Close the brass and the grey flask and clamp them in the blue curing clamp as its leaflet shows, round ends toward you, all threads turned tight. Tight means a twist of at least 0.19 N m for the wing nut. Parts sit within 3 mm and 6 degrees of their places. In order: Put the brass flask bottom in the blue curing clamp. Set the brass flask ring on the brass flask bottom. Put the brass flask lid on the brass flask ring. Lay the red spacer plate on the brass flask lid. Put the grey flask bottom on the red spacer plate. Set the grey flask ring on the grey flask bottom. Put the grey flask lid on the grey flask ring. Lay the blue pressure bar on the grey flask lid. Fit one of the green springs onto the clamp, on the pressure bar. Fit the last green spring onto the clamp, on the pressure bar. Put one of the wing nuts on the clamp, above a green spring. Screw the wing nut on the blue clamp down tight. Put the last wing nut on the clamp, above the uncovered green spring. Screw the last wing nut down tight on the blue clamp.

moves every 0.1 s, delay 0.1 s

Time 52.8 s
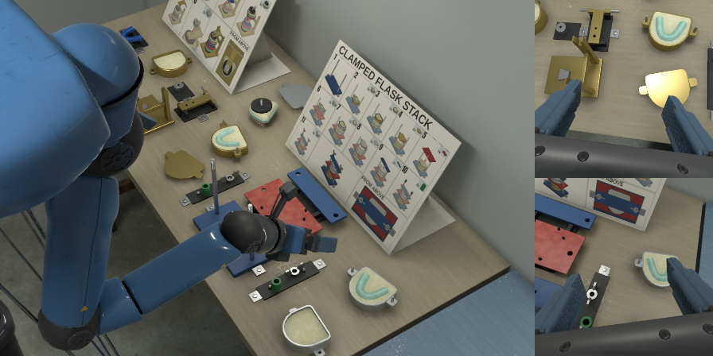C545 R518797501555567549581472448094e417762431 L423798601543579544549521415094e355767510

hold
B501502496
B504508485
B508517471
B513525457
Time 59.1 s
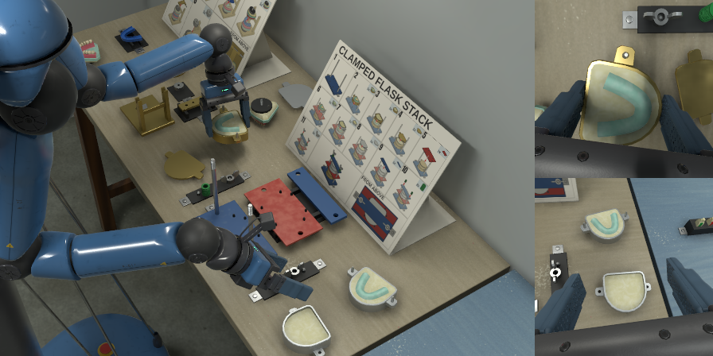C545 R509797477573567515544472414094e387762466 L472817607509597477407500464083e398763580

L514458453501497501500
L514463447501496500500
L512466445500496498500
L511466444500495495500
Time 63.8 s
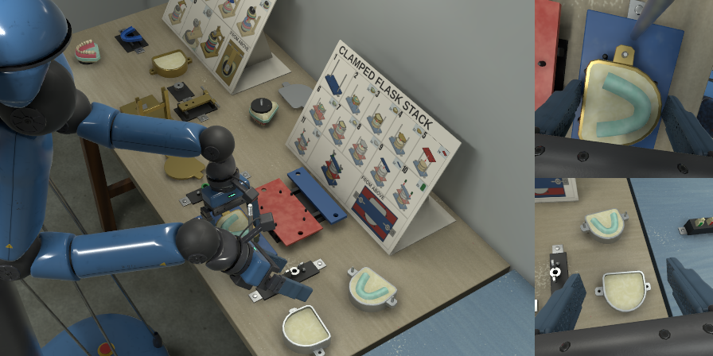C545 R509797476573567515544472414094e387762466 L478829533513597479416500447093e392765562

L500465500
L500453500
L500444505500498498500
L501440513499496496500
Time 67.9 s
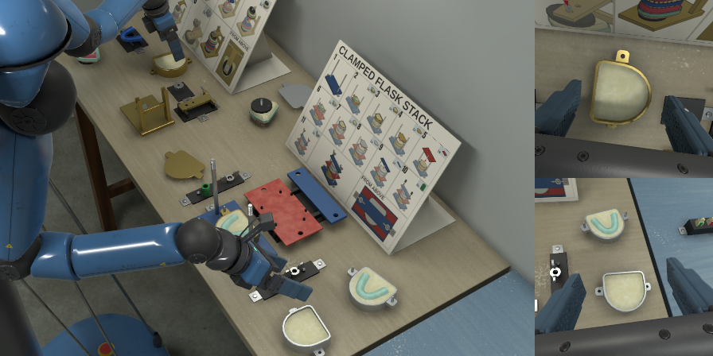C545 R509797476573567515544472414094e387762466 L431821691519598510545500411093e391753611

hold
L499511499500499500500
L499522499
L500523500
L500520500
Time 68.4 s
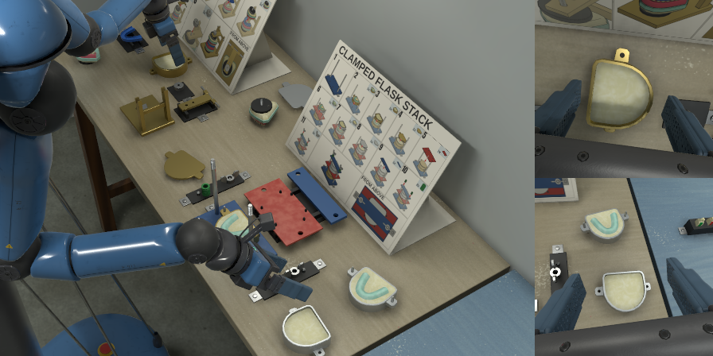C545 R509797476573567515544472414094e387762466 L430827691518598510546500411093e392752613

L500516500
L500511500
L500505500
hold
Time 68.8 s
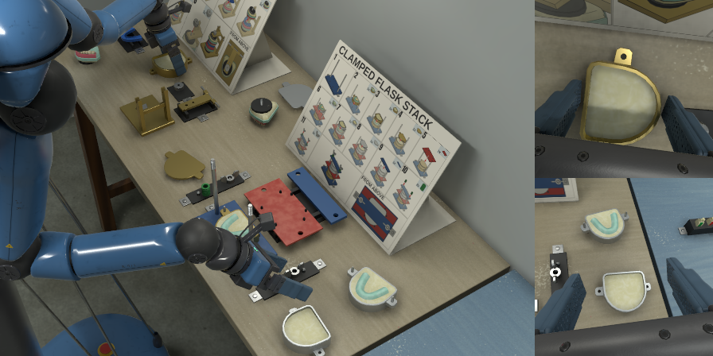C545 R509797476573567515544472414094e387762466 L430833691519598510546500411093e393751615

hold
L500500499500500500479
hold
hold
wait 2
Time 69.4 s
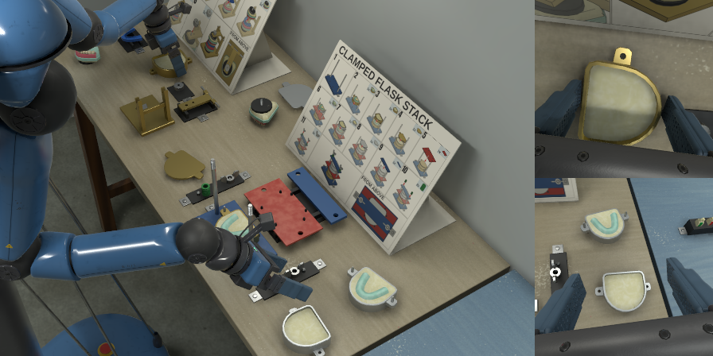C545 R509797476573567515544472414094e387762466 L431834691519598510546500411083e393751614

hold
L499497500
L500487500
L501473500
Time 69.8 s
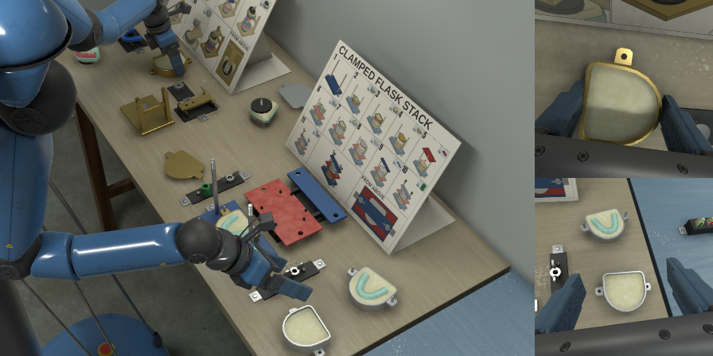C545 R509797477573567515544472414094e387762466 L430832691519598509546500411083e392752613

L505460497500501500500
L511453490500503500500
L524459478500507500500
L537470466500511500500
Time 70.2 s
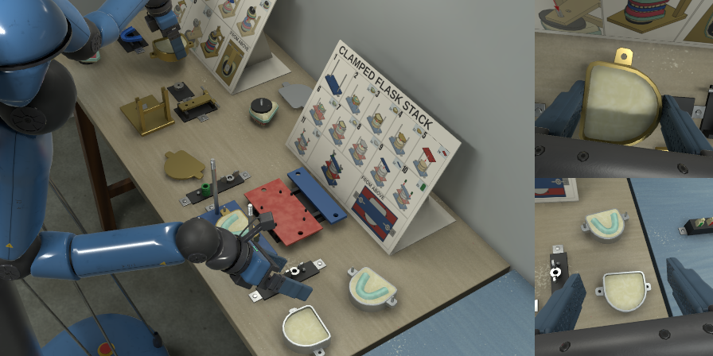C545 R509797477573567515543472414094e387762466 L436814686519598509541500409083e393755608

L543480458500513500500
L543486453500514500500
L540488451500514500500
L537488449500514499500
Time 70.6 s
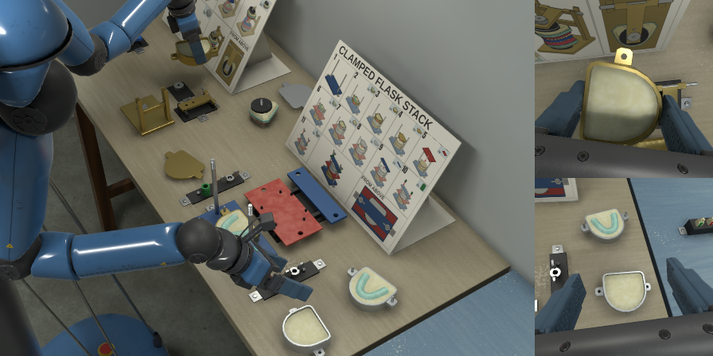C545 R510797476572567515543472414094e387762466 L454808666520598505522501402083e397758598

L535488447499514499500
L533487446499515500500
L530487444500515500500
L528487443500515500500
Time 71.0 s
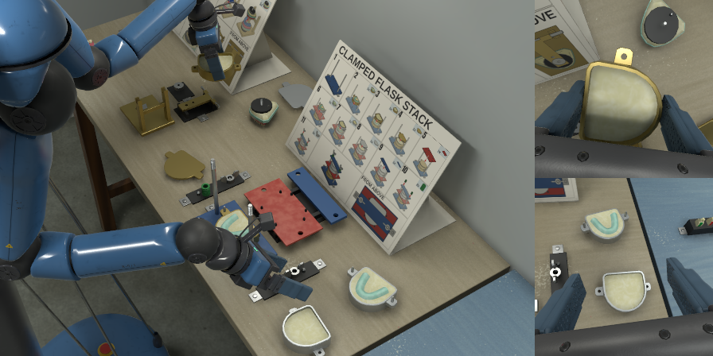C545 R509797476573567515543472414094e387762466 L469803643521598500500500400083e399760589

L525488442500515500500
L523487441500516499500
L519487440499516499500
L517486439499516500500
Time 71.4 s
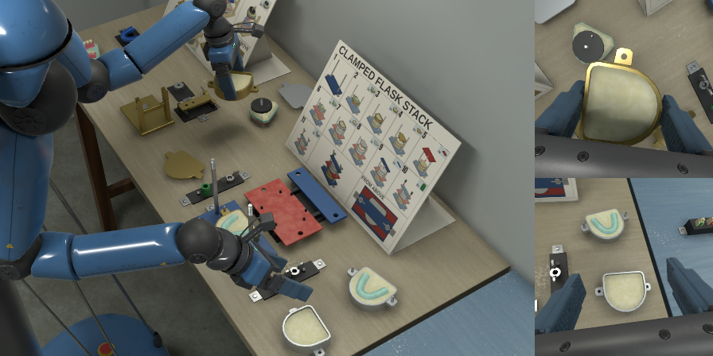C545 R509797476572567515543472414094e387762466 L478798617521598495477500403083e400762581

L515486439500516500500
L512486438500516500500
L509486437499516500500
L507486437499517500500
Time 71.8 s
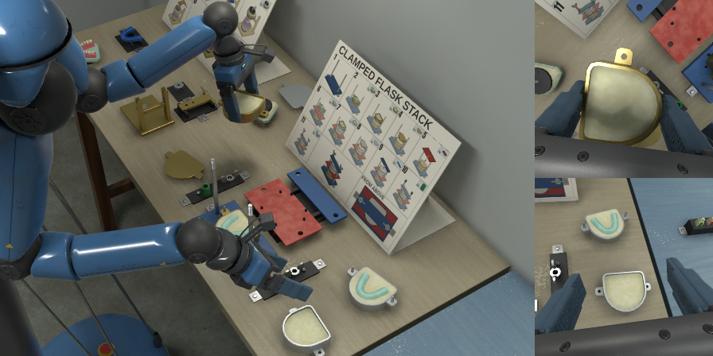C545 R509797476573567515543472414094e387762466 L484792590518598491454500411083e401763574

L504486438500517499500
L502486438500516497500
L499485437499516495500
L496485436499516495500
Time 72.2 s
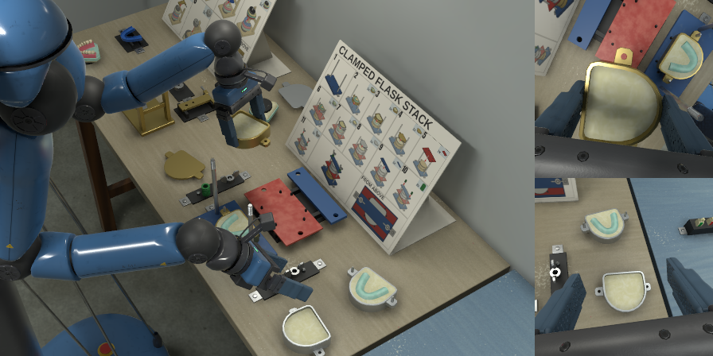C545 R509797476572567515543472414094e387762466 L485786562519597486434503425083e401763567

L492488437499516495500
L489494440499516497500
L489514451500514500500
L491535465500510503500
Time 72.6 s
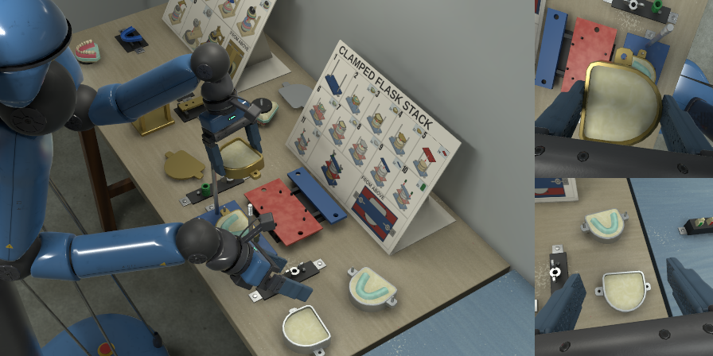C545 R509797476573567515543472414094e387762466 L481786537519596482419505442083e398764561

L493548482500506504500
L497549496501503504500
L499544501501501503500
L499537501501500502500
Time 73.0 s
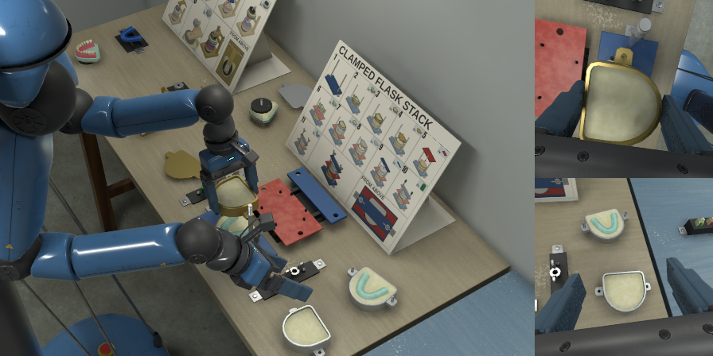C545 R509797476572567515544472414094e387762466 L479807533512598482415501447083e395764561

L499529500
L499520500
L499510500500500500500
hold
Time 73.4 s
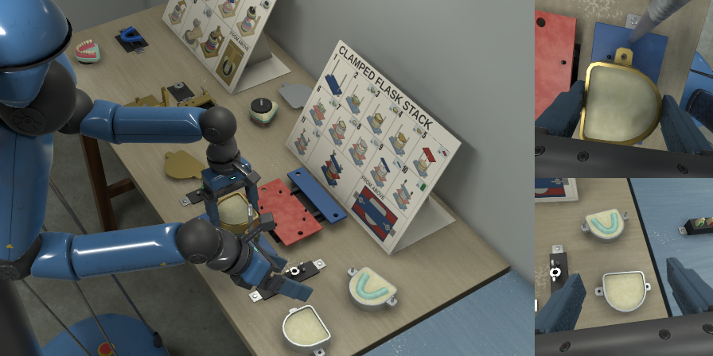C545 R509797476573567515544472414094e387762466 L478817533511598482415500447083e394765561

hold
hold
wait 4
L500499500
L500502500501500500500
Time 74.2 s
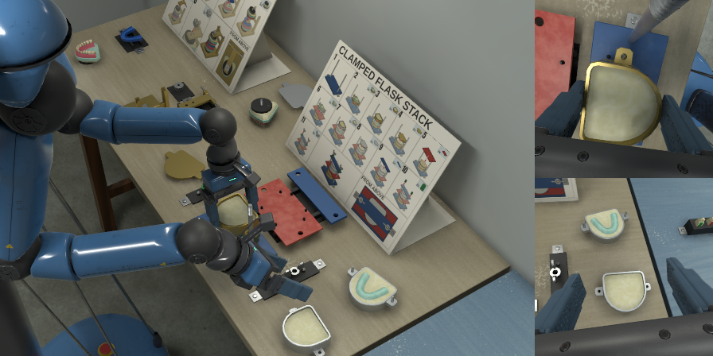C545 R509797476573567515544472414094e387762466 L479817533511598482415500447083e394765561

L499504500
L499504500
L500504500
L500504500
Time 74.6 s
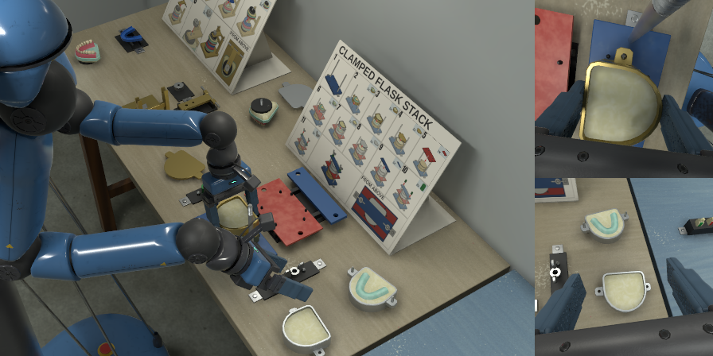C545 R509797476573567515544472414094e387762466 L479820533511598483415500447083e394765561

L500504500
L499504500
L499504500
L500504500
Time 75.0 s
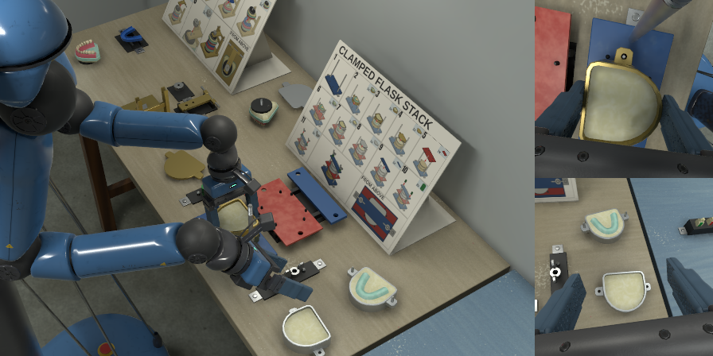C545 R509797476573567515544472414094e387762466 L478822533511598483415500447083e394765561

L500503500
L500501500
L499500500
L499500500
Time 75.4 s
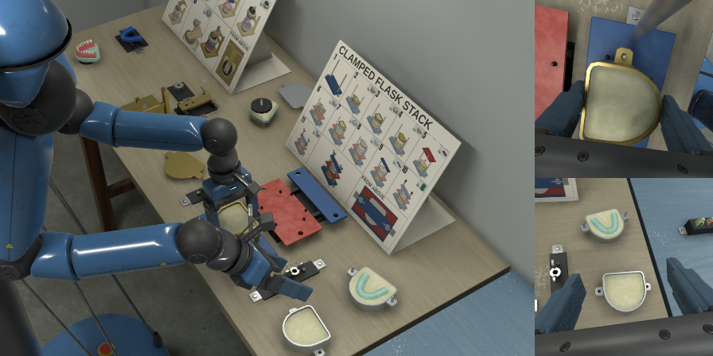C545 R509797476573567515544472414094e387762466 L479824533511598483415500447083e394765561

hold
hold
L500501500501500501510
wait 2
L500501500500500500500
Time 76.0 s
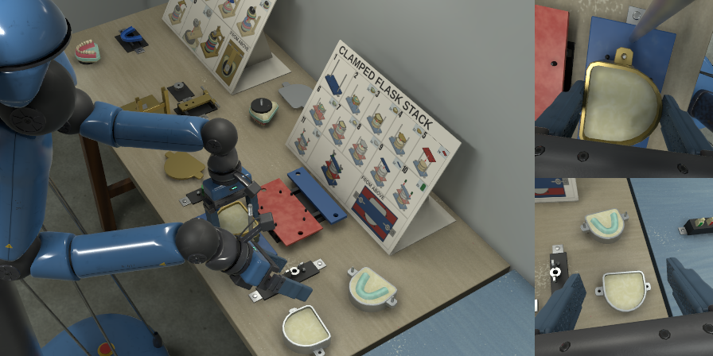C545 R509797476573567515543472414094e387762466 L478824533511598483415500447093e394765561

R501498504499498499500 L500496500
R502494516497492496500 L500484500
R503489529494485493500 L499470502500500499500
R503485542491479490500 L498458508499499496500
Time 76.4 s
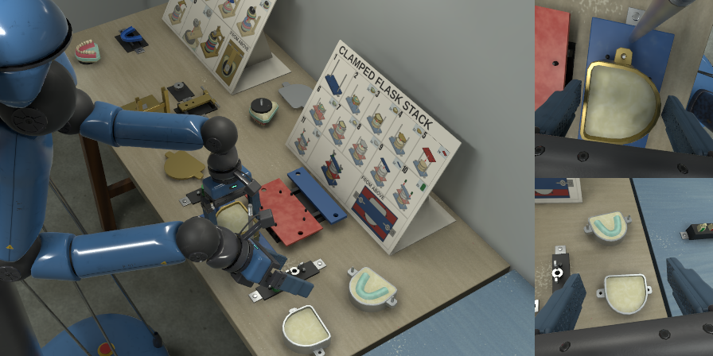C545 R510796481574565519549467419094e387762464 L479819533511598483415500447093e394765561

R503483552488475490500 L495453517499498493500
R501482560486472493500 L491454530500497488500
R499483564485471497500 L486457542501495484500
R497487565482472503500 L482461548502494484500
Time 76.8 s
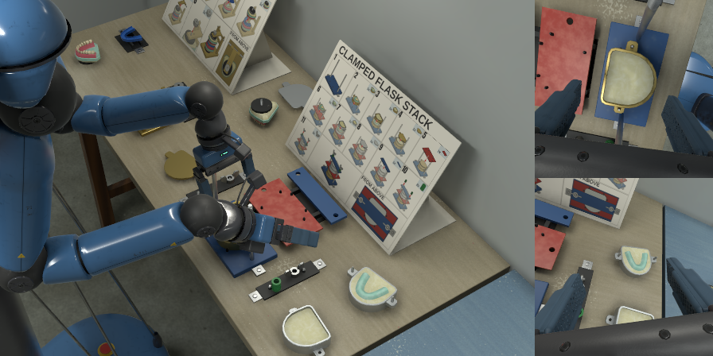C545 R511788505571561535570448451094e397765459 L476799543526595483418512444093e382767565

R495495564480473508500 L478470550504494486500
R494511560478474513500 L474490552506493492500
R492527555478476516500 L471511552507491498500
R490537550478479517500 L470529548506491506500
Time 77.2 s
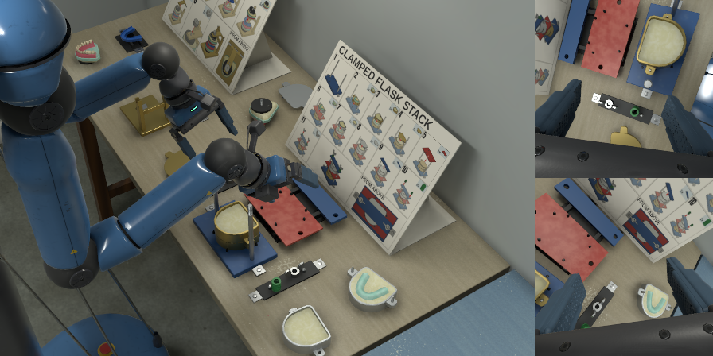C545 R509790532546581537587451500094e421767471 L465790565543590493428529437093e364766565

R489542544479481516500 L469540543505492513500
R489541538481483515500 L470542537503493518500
R488537533482484514500 L472539531501494520500
R489531527485487512500 L476534525500495518500
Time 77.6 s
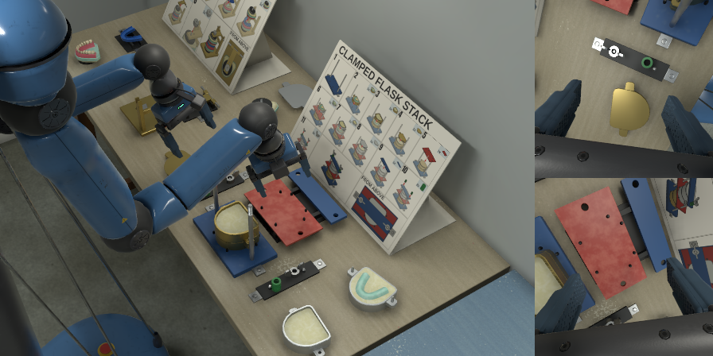C545 R504808551516597517590478537094e439761489 L452807583523597501430518431093e363766563

R490526521488490510500 L481530518499496516500
R492521515491493507500 L485524512499498512500
R494515510494495505500 L490516508499499508500
R497508505 L494508503499499504500
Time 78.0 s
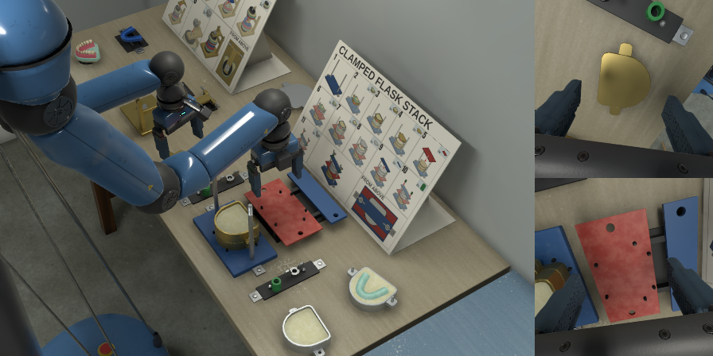C545 R500819560501600501586498551094e446754501 L444819590502600500431502427093e368767564

R499502501
hold
hold
hold
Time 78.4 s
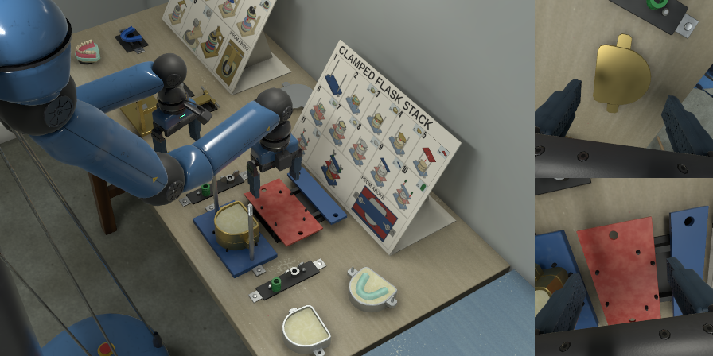C545 R500820560500600500585500552094e447754501 L443820590500600500432500427093e368767564

R500508500 L501516501
R499517500 L500530501
R499520500 L500529500
R500519500 L500522500
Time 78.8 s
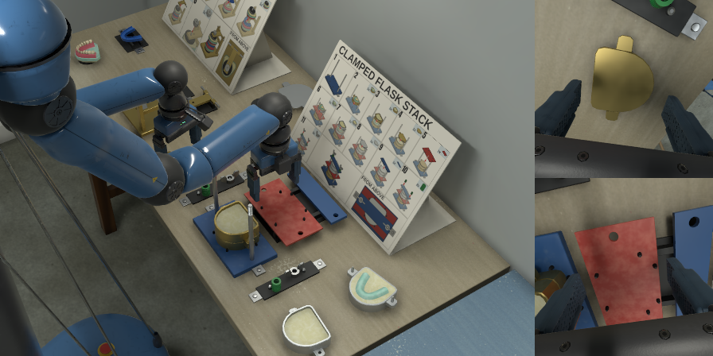C545 R500825560500600500585500552094e447754502 L443829591500600500432500427093e368767564

R500516500 L500516500
R500511500 L500511500
R500505500 L500506499
hold
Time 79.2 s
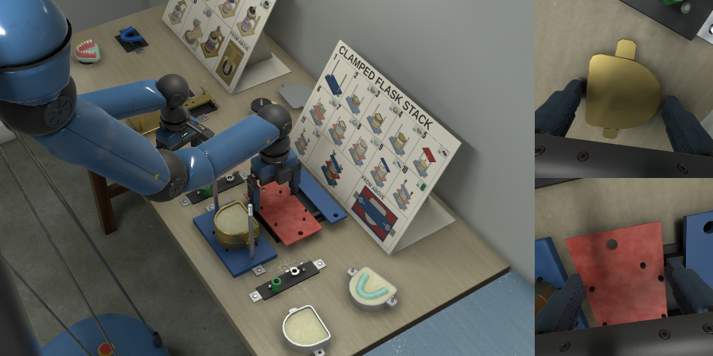C545 R500831560500600500585500552094e448753503 L444835591500600500432500427093e369767564

L499500500
hold
hold
hold
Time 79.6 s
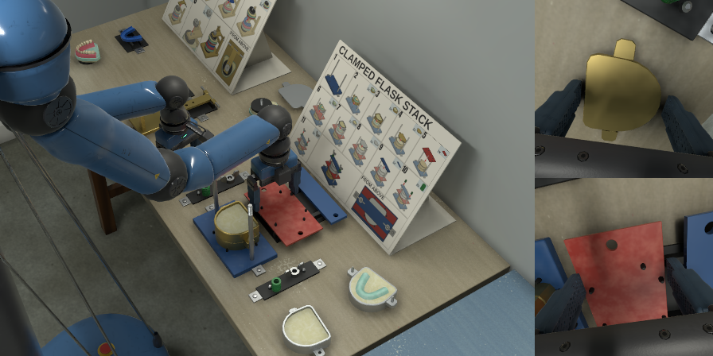C545 R500831560500600500585500552094e448753503 L443835591500600500432500427093e368767564

R500501500500500500481 L500499500500500500479
hold
hold
hold
hold
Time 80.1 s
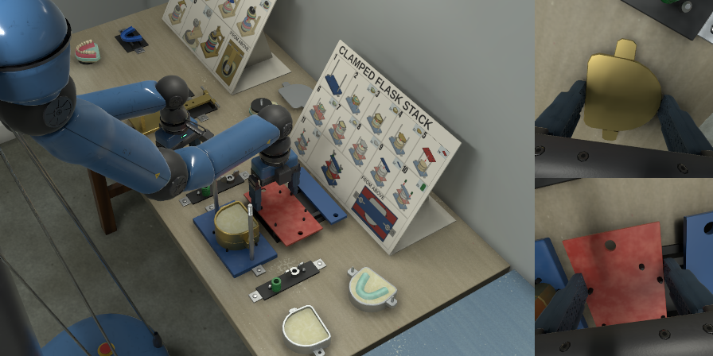C545 R500831560500600500585500552085e448753503 L443835591500600500432500427083e368767564

hold
R499494499 L500493500
R500483499 L500481500
R503470495500501500500 L503466500
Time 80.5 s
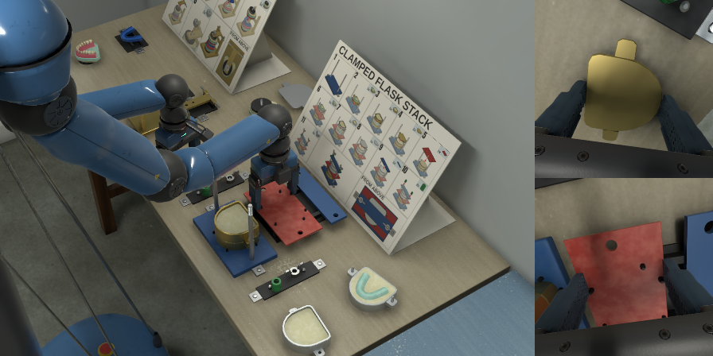C545 R500828560500600500585500552086e447754502 L443832591500600500432500427083e368767564

R506461487500503500500 L507453499500501500500
R512464474500506500500 L520449497500502500500
R520476459499510500500 L537455494501504500500
R524486448499513500500 L551462491501506499500
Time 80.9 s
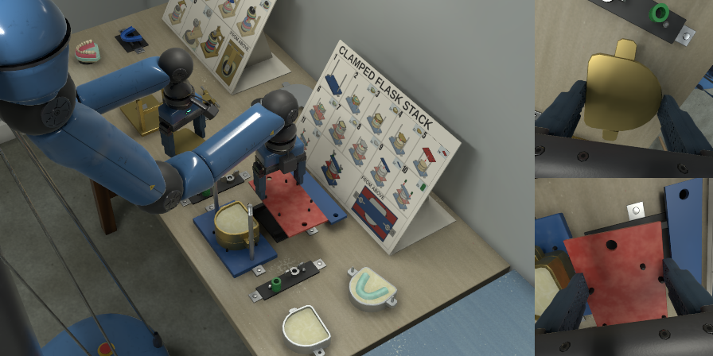C545 R505814549500600500590500544086e446757495 L452812590500600500429501429083e377767567

R526491446500514500500 L557468488500506498500
R525493445500514500500 L559470486500506497500
R522492445499514500500 L557472484501506496500
R520491448499514500500 L555472480501506496500
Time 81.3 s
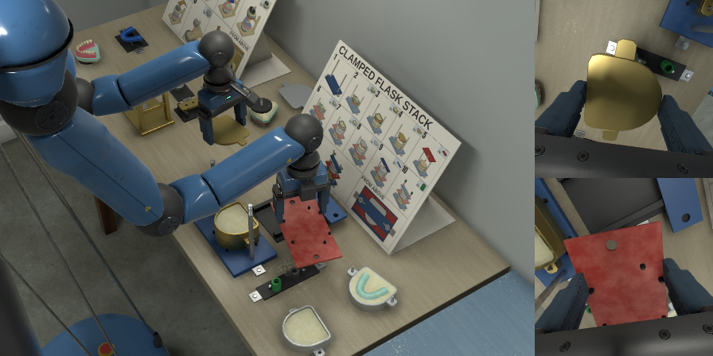C545 R516811525499600501597500524086e447759485 L478799583504600501423504436083e400763570

R518492452499513500500 L554472477500506496500
R516494458499511499500 L551474476500505498500
R514495465499509500500 L546476476500505501500
R511495471499507500500 L540479477499505502500
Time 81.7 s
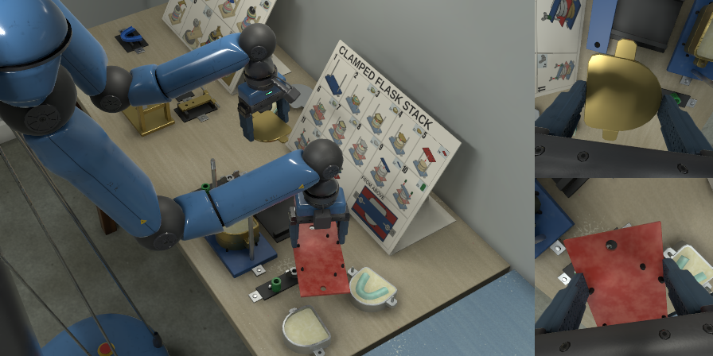C545 R523808506499600501600501506086e449760479 L500788573505600501418505443083e421754568

R508495477499506500500 L533482479499504501500
R504497485499504500500 L526485483500503500500
L519487486
R499498499 L511491491500501499500
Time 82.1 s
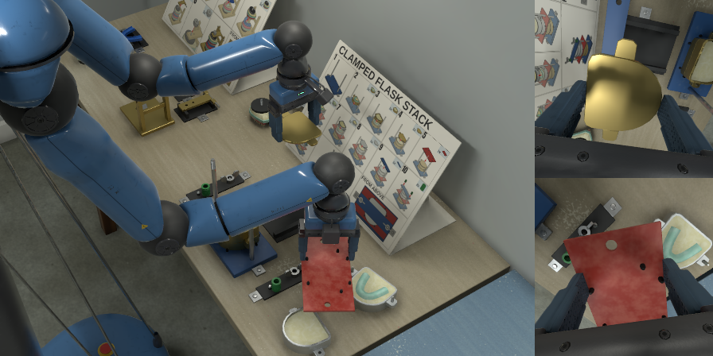C545 R526807499499600500600501500086e450760477 L513782565504600500415503447083e434745565

R499498501500500499500 L504495496
hold
hold
hold
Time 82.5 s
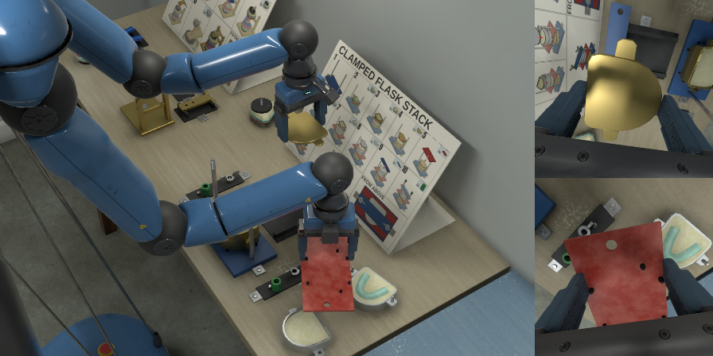C545 R526807499500600500600500500086e450760477 L514781564504600500415504447083e435744565

hold
B499500500
B493498500
B480493500
L498497498500500500500 B466489500
B455485500
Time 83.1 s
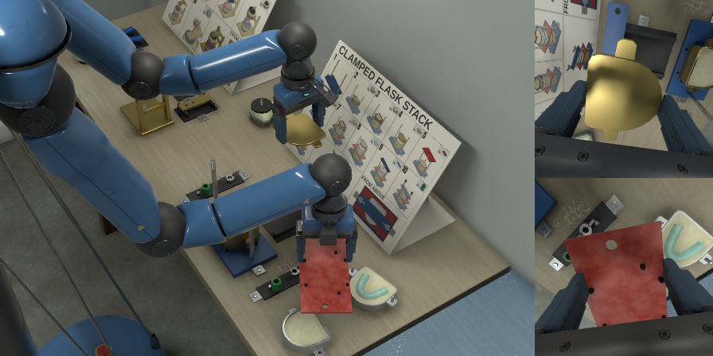C545 R522808497499600500600501500086e443760471 L511782561504600499415503447083e428744560

L493493494 B448483500
B445482500
B447483500
B453485500
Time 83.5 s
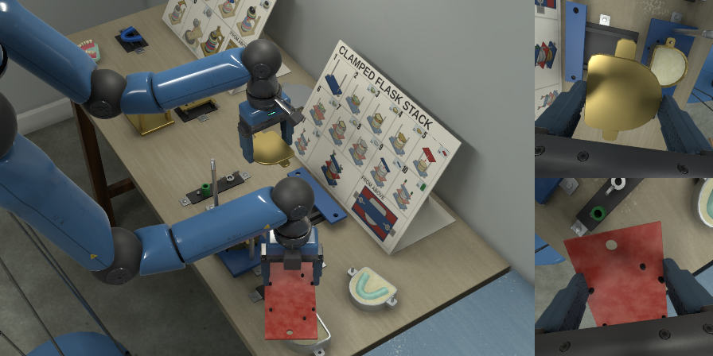C545 R502807479500600501600500500086e424760455 L491780543504600500415504447083e409744543

B463488500
R503501502499500501500 B475492500
B489496500
hold
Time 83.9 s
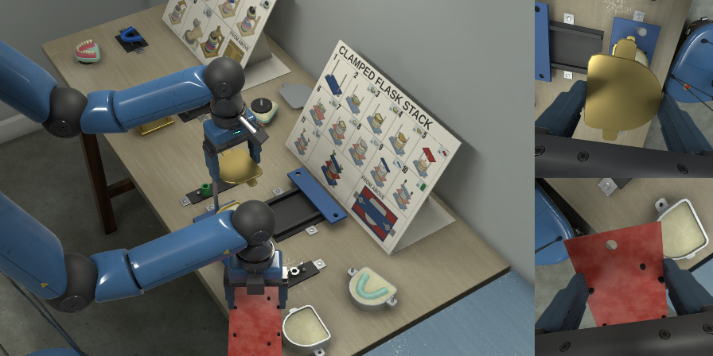C545 R490807469500600500600500500086e415760446 L479780533504600500415504447083e400744535

hold
hold
hold
hold
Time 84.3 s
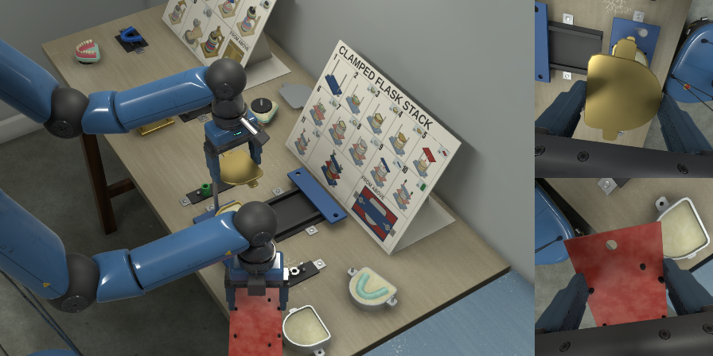C545 R492808470499600500600501500086e416760447 L481782535504600500415503447083e400744535

hold
hold
hold
hold
